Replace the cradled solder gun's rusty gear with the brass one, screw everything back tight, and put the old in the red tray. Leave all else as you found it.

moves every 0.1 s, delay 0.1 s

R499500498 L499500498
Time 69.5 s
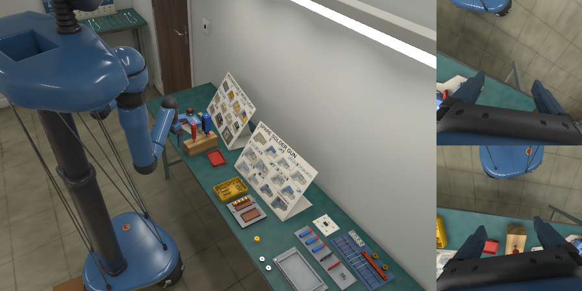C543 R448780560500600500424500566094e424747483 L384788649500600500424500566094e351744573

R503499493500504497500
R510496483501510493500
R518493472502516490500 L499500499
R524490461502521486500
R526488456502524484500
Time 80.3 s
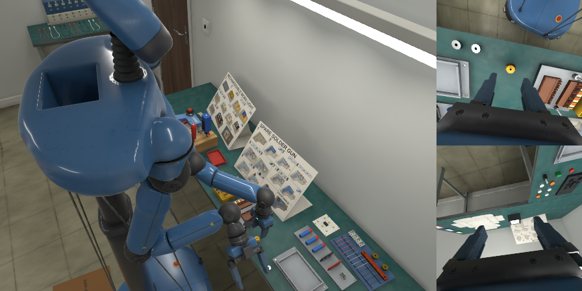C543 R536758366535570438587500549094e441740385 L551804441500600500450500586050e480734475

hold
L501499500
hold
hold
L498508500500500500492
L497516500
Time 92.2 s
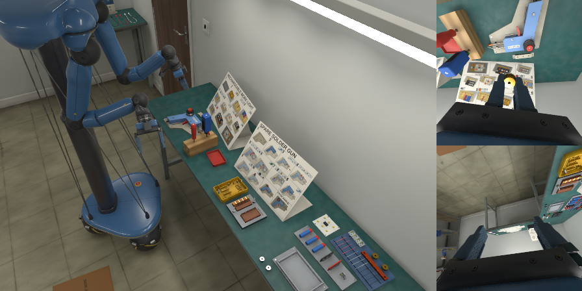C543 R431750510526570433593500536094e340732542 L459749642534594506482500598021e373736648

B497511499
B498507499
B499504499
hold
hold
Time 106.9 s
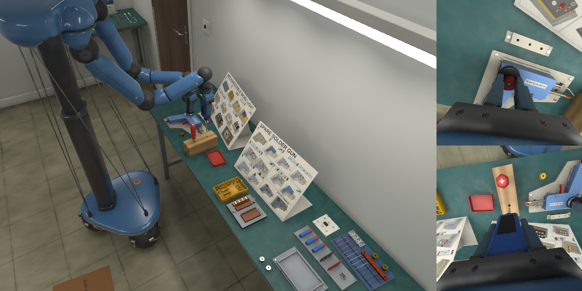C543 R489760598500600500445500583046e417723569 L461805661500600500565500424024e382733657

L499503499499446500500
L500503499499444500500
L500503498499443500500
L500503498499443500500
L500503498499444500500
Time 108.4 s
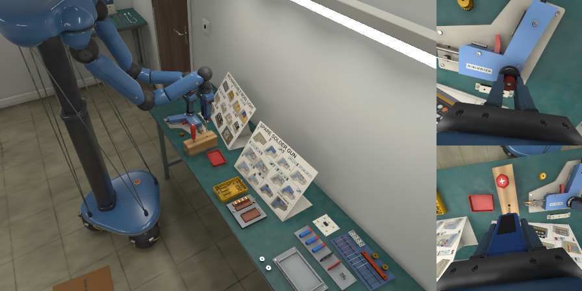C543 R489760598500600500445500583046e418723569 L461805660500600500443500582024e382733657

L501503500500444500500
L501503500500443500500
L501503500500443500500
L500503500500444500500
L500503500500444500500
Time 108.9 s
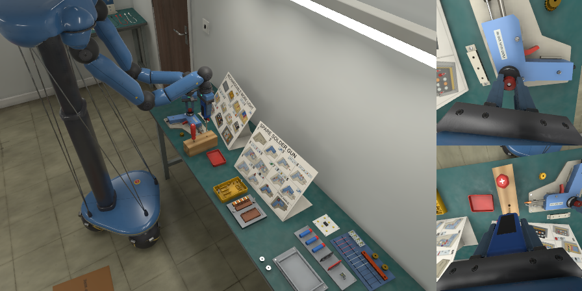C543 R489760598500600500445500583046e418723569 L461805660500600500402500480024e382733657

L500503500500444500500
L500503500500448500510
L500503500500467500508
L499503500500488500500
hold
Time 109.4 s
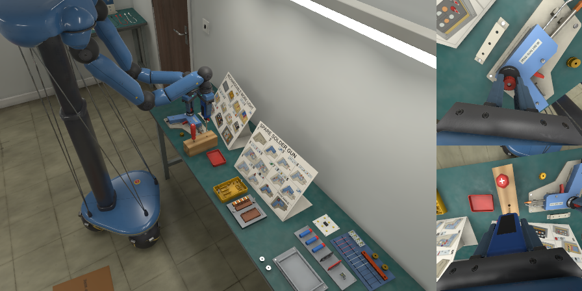C543 R489760598500600500445500583046e418723569 L461805660500600500448500415026e382733657

L500501500500504500500
L500500500500524500500
L500499500500544500500
L499499500500553499500
L499499500500555499500
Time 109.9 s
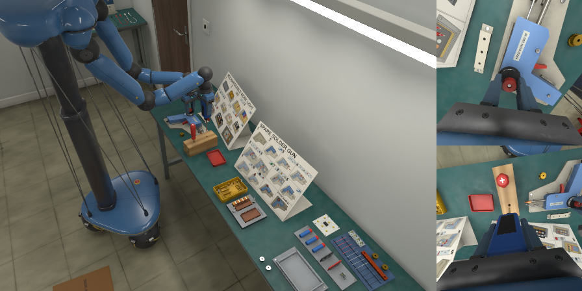C543 R489760598500600500445500583046e418723569 L461805660500600500416500446032e382733657

L500500500500556500500
L500500500500556500500
L500500500500555500500
L499499500500555500500
L499499500500556500500
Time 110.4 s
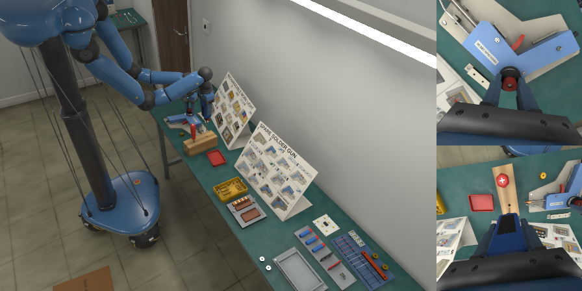C543 R489760598500600500445500583046e418723569 L461806660500600500412500547032e382733657

L499500500500556500500
L500500500500555500500
L500499500500555500500
L500499500500555500500
L499500500500556500500
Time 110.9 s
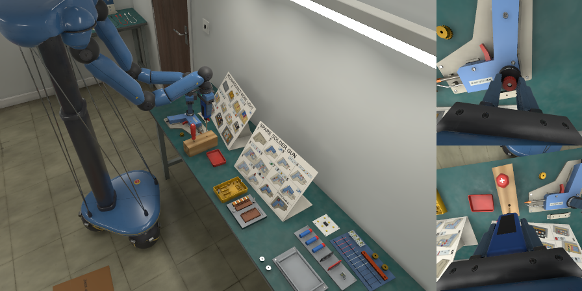C543 R489760598500600500445500583046e418723569 L461805660500600500498500600032e382733657

L499500500500556500500
L499500500500555500500
L500499500500555500500
L500499500500556499500
L500500500500556499500
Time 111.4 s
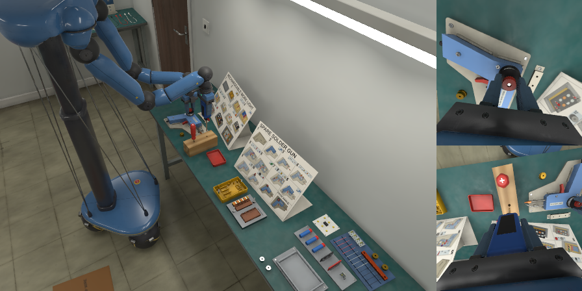C543 R489760598500600500445500583046e418723569 L461805660500600500587500550032e382733657

L499500500500555500500
L499499500500555500500
L500499500500555500500
L500500500500555500500
L500500500500552500500
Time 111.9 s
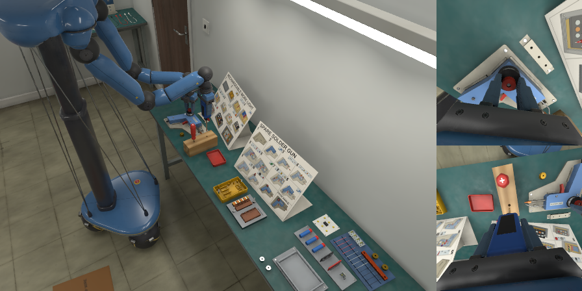C543 R489760598500600500445500583046e418723569 L461805660500600500586500449032e382733657

L499500500500532500500
L499499500500511499500
hold
L500500500500500500500
hold
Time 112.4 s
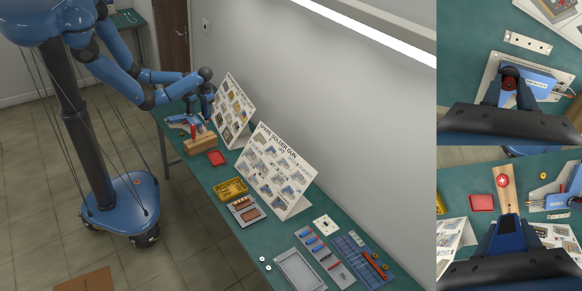C543 R489760598500600500445500583046e418723569 L461805660500600500559500420032e382733657

hold
L499499500500500500487
hold
hold
hold
L500500499
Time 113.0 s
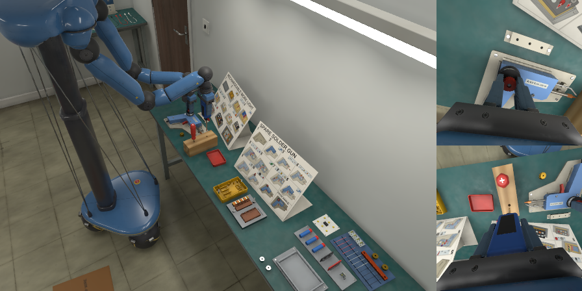C543 R489760598500600500445500583046e418723569 L461805661500600500559500419024e382733657

hold
L500500499500496500492
L500499499500476500500
L500499499500455500500
L500499499500446500500
L500499499500444500500
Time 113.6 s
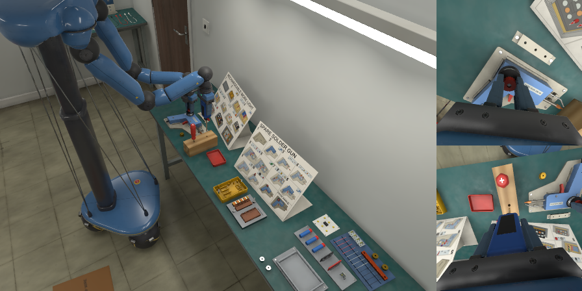C543 R489760598500600500445500583046e418723569 L461805661500600500577500437024e382733657

L500499499500444500500
L500499499500444500500
L500499499500444500500
L500499499500444500500
L500499499500444500500
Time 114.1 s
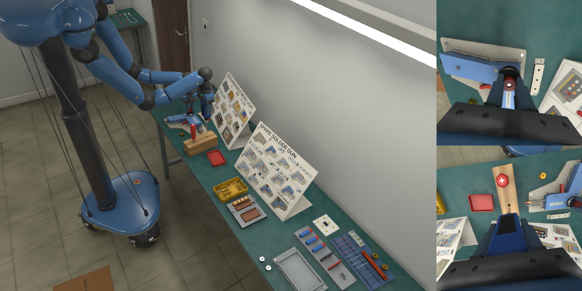C543 R489760598500600500445500583046e418723569 L461805661500600500589500546024e382733657

L500499499500444500500
L500499499500444500500
L500499499500444500500
L500499499500444500500
L501499499500444500500
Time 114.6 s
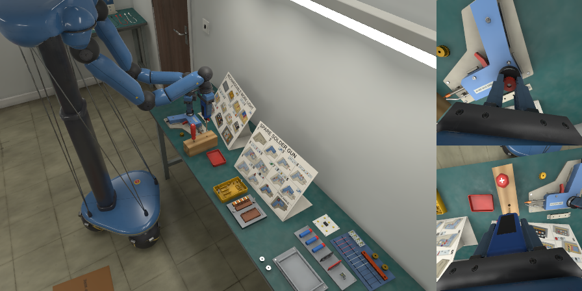C543 R489760598500600500445500583046e418723569 L461805661500600500503500600024e382733657

L501499499500444500500
L500499499500444500500
L500499499500444500500
L500499499500444500500
L500499499500444500500
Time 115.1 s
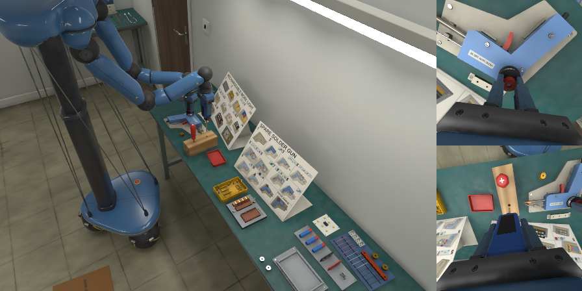C543 R489760598500600500445500583046e418723569 L461805660500600500414500551024e382733657

L500499499500444500500
L500499499500445500500
L500499499500445500500
L500499499500444500500
L500499499500448500510
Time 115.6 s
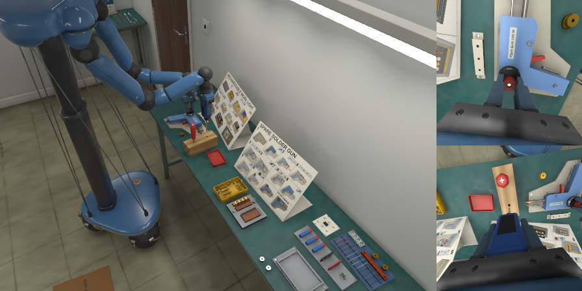C543 R489760598500600500445500583046e418723569 L461805660500600500413500450024e382733657

L500499499500468500507
hold
hold
L500499499500504500500
L500499500500523500500
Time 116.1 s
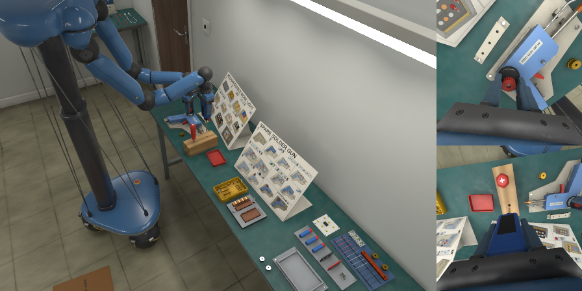C543 R489760598500600500445500583046e418723569 L461805660500600500448500415031e382733657

L499500501500544500500
L499500501500554500500
L499500500499556500500
L500499500499556500500
L500499500500555500500
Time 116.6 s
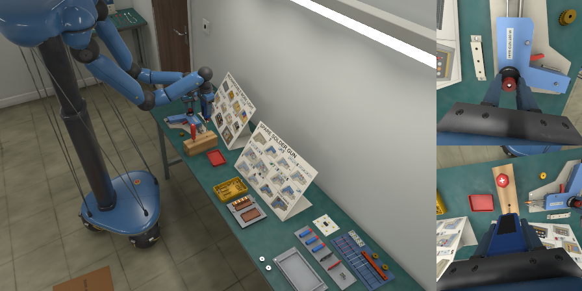C543 R489760598500600500445500583046e418723569 L461805660500600500403500476031e382733657

L500499500500555500500
L499500500500556500500
L499500500500556499500
L499500500500555499500
L500499500500555500500
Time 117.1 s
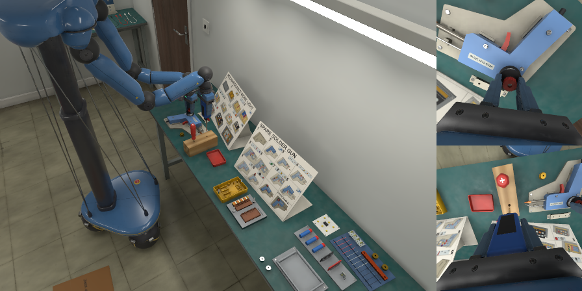C543 R489760598500600500445500583046e418723569 L461805660500600500432500573031e382733657

L500499500500555500500
L500499500500555500500
L499500500500556500500
L499500500500556500500
L499500500500555500500
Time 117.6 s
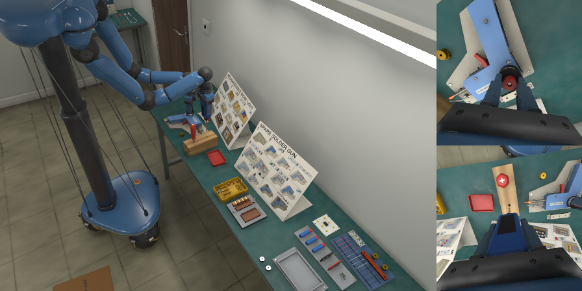C543 R489760598500600500445500583046e418723569 L461805660500600499530501595031e382733657

L500499500500555499500
L500499499500556499500
L499500500501556500500
L499500500501555500500
L500499500500555500500
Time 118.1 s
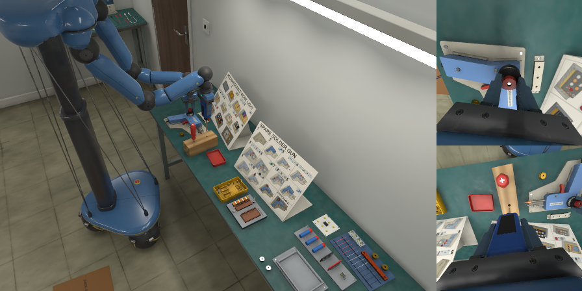C543 R489760598500600500445500583046e418723569 L461805660500600500598500520031e382733657

L500499500500555500500
L500499500500556500500
L499500500500552500488
L499500500500532500500
hold
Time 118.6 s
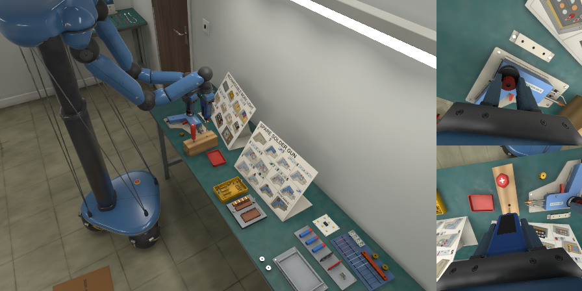C543 R489760598500600500445500583046e418723569 L461805660500600500567500426031e382733657

L500499500
hold
hold
L501499499499496499492
L501499499500477499500
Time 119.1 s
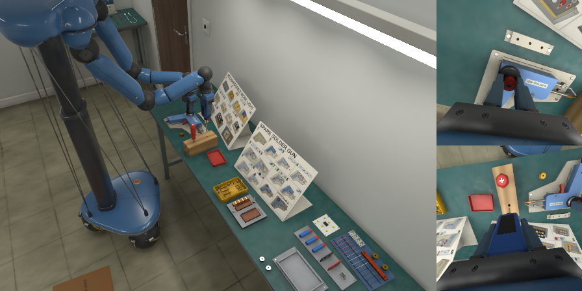C543 R489760598500600500445500583046e418723569 L461805661500600500560501420024e382733657

L501499499500456500500
L501499499499446500500
L501499499500444499500
L500499499500443500500
L500499499500443500500
